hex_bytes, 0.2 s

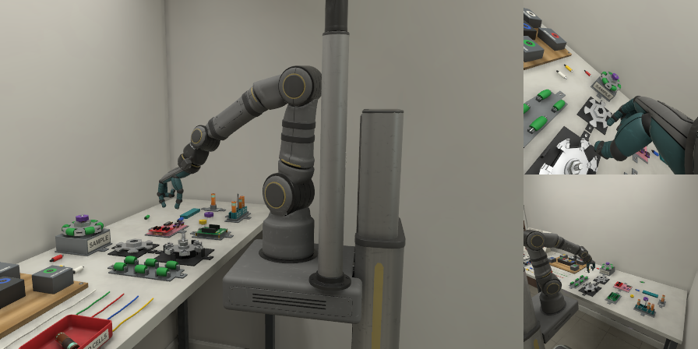R -257 283 1204, -3 100 -6, -91 0 42, 19, tips 12 18 104, 13 61 105, 6 36 62. Base. Camera 436, 0 16 99, 100 0 0

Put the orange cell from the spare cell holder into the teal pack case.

5D08AD7A97EB7E8980C53800800800800800800800800800800800800
